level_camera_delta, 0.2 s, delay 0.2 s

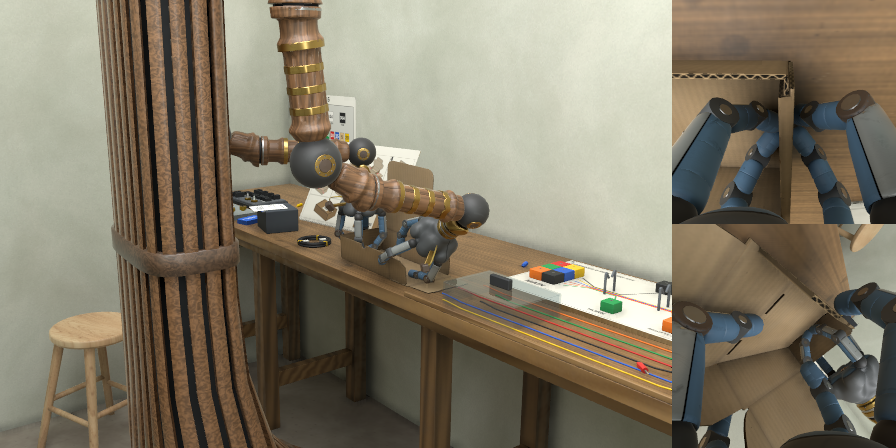R 181 544 1891, -46 59 66, -30 -81 50, 65, tips 0 -43 176, 76 3 178, 0 42 179, -94 -3 180. L 68 572 2072, 0 100 0, -98 0 20, 17, tips 0 22 174, 14 -2 170, 1 -15 171, -18 4 173. Base. Camera 594, 0 23 97, 100 1 0

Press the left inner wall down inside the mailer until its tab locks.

R496505500501500502511t500489504i491500500m500500500r495498498 L501500499500500500497t500498499i499500499m500501499r502497499 B500500500
